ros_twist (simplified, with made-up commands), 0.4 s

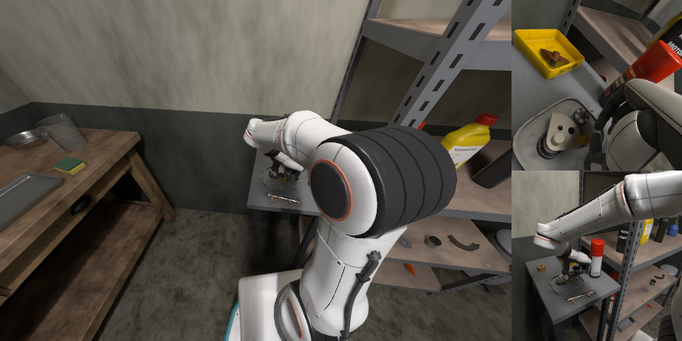R 527 -56 52, 0 1 -100, 6 -100 -1, 2, tips 24 49 155, 25 84 157, 9 61 100, -13 56 88, -30 55 78. Base. Camera 22 146 616, 71 -9 -70, -13 -99 0

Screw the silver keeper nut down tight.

twist: {linear: {x: 0.000, y: 0.003, z: 0.001}, angular: {x: -0.01, y: -0.01, z: 1.70}}
gripper: {position: 0.002}
thumb: {thumb_x: 0.000, thumb_y: 0.000, thumb_z: 0.000}
index: {index_x: 0.000, index_y: 0.000, index_z: 0.000}
middle: {middle_x: -0.001, middle_y: -0.001, middle_z: 0.008}
ring: {ring_x: -0.002, ring_y: -0.001, ring_z: 0.009}
little: {little_x: -0.001, little_y: 0.000, little_z: 0.007}
cmd_vel: {linear: {x: 0.000, y: 0.000}, angular: {z: 0.000}}
